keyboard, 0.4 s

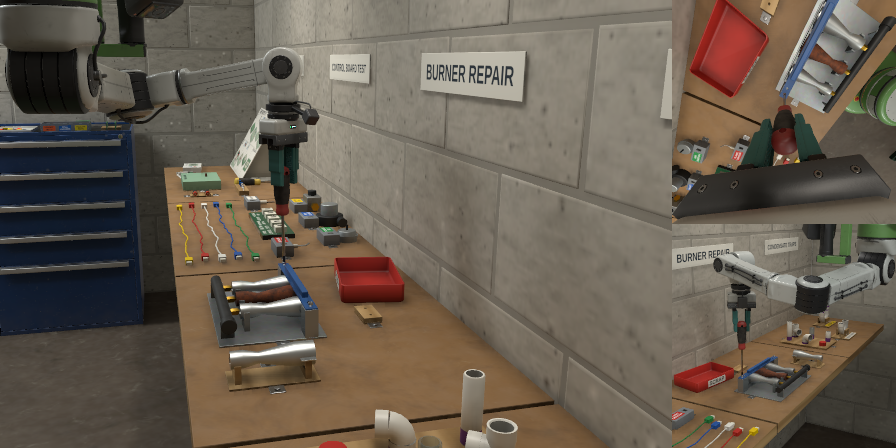R -105 239 1384, 0 100 0, -61 0 -79, 31. Base. Camera 481, 0 23 97, 100 -1 0

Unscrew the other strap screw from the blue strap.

> r3 s2 e30 x31
